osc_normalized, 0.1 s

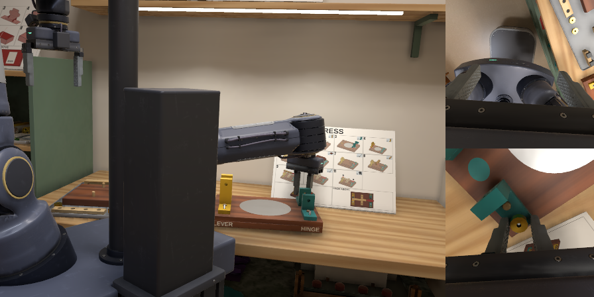R -23 -728 68, 1 0 -100, 100 7 1, 30. L 303 -53 404, 0 0 -100, 0 -100 0, 110. Base. Camera -648 466 436, 62 -76 -17, -77 -64 4

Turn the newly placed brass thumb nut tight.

[0.000, 0.000, 0.000, 0.000, 0.000, 0.000, 1.00, 0.000, 0.000, 0.000, 0.000, 0.000, 0.000, -1.00, 0.000, 0.000, 0.000]
